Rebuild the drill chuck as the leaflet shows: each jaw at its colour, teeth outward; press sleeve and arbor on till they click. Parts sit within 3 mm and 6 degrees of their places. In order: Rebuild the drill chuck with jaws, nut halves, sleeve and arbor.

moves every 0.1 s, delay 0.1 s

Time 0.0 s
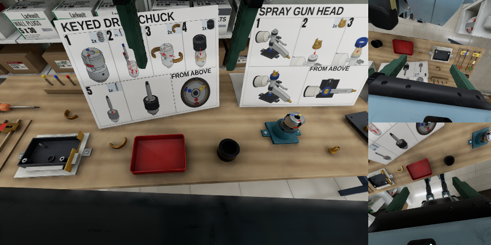C556 R502533297500600501600500496110e573504293 L434517270499600500400499504110e379479219

hold
R500497500 L500497499e497500504
R500489499501500500500e497498501 L500490498501500500500e492497509
R500480498e495493501 L500481498e491490510
R500474498501500500500e494486498 L500475498501500500500e494483507
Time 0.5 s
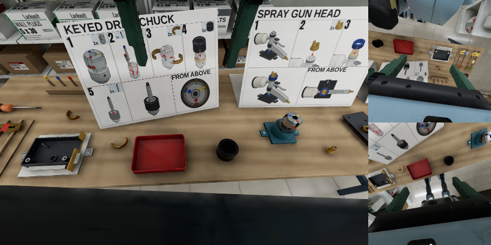C556 R502532298500600502600500496110e573507294 L435516270499600501400499504110e378482222

R500472498e495483496 L500473498e497480504
R500475499e496483494 L500475499e499479501
R500481500e497485494 L500481500500500500500e499479499
R500483500e498485493 L500483500e499478498
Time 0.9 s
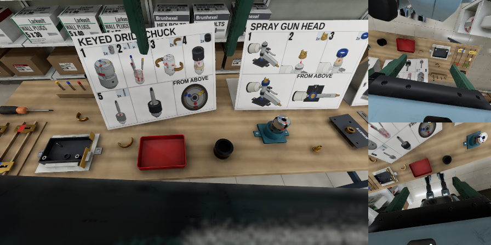C556 R502531304500600502600500496110e571510299 L435516276499600502400499504110e376484230

R500483501e498486492 L500483501e500477498
R500488502499500500500e498491492 L500487503499500500500e501478499
R500498503498500500500e498500495 L500496505498500500500e501485503
R500504503e499505499 L500502505e500495504
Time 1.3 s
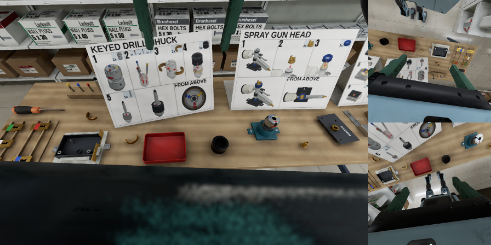C556 R502536313500600501600500496110e570515304 L435520285499600501400499504110e377485238

hold
hold
hold
R500498499 L490509508500495500484
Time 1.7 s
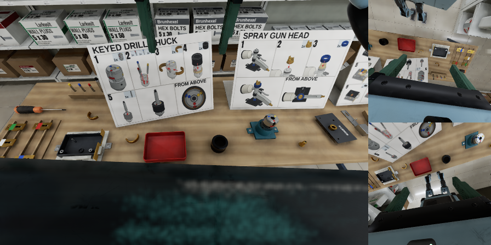C556 R502538314500600500600500496110e570517305 L435521287499600500400499504110e377484240

L478521520500489500460
L469530530501485500500
L464534535501482500460
L464536536501481500466
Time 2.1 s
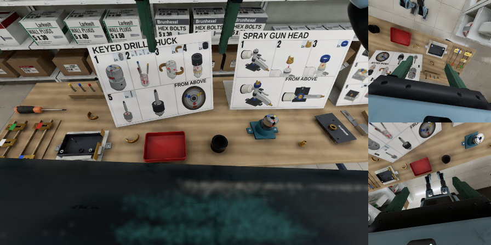C556 R502538315500600500600500496110e570517305 L425531297500600500401500486073e373490242

L464537537501481501460
L465537538502481501470
L467537541502481500500
L469538542502481500500
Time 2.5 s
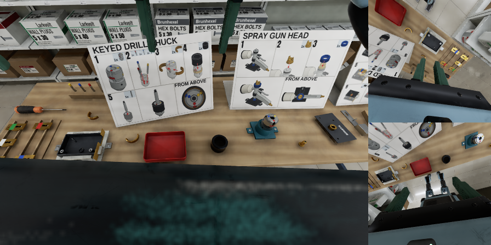C556 R502537315500600501600500496110e570517305 L410548314500600501409500459021e368498248

L471538543501480501500
L474537545501480500500
L476538546502481500500
L478538546502481500500
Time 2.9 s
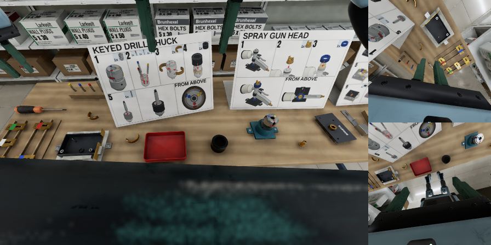C556 R502537314500600501600500496110e570517305 L398565333500600501425501433021e370500259

L479538547502481500500
L479537548503482500500
L480537548503481500500
L486536549502480500500
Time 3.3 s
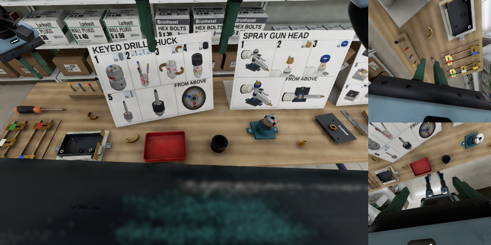C556 R502537314500600501600500496110e570517305 L389582353500600503447502415021e377505276

L495534549502480500500
L514528545503481499500
L530522536502482499500
L526520523502486500500
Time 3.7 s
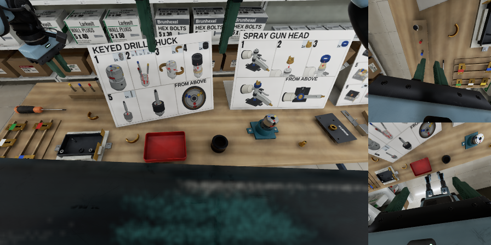C556 R502537314500600501600500496110e570517305 L390596372500600504475504403021e389517294

L514521511502492500500
L504514503501496499500
hold
hold
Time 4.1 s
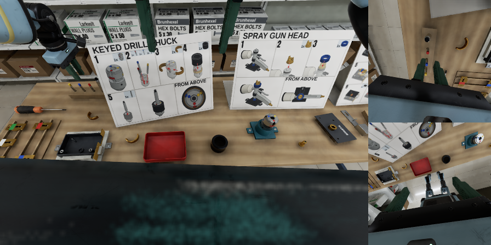C556 R502537314500600501600500496110e570517305 L395603377500600505487505401021e396523301

hold
hold
hold
hold
L500491501
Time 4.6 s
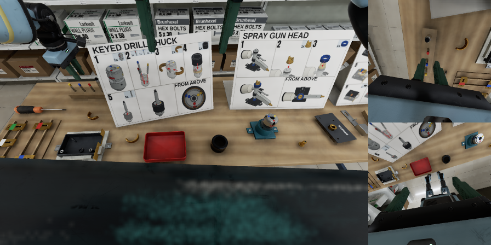C556 R502537314500600501600500496110e570517305 L395603377500600505487505401021e396523301

L500483501
L500481500
L500486499
L500493499
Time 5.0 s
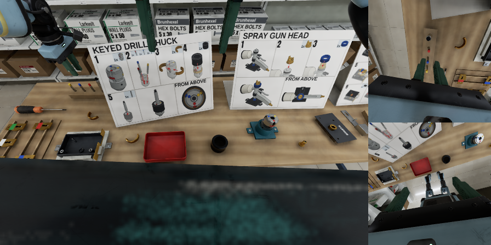C556 R502537314500600501600500496110e570517305 L395597377500600505486505401021e396520300

hold
L500500501
hold
hold
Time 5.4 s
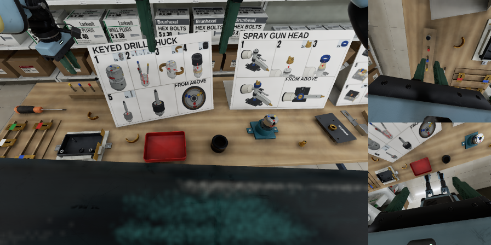C556 R502537314500600501600500496110e570517305 L395596377500600505486505401021e396519300

B501500499
B509502492
L500500500 B523506480
B534508470
